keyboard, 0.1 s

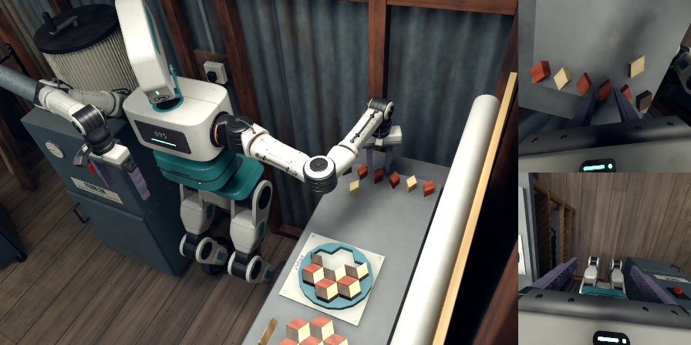R -535 898 864, 0 100 0, -88 0 47, 128. L 219 1144 1062, 0 100 0, -100 0 6, 46. Base. Camera 2073, -12 71 69, 99 16 0

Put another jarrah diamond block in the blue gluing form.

L> f4
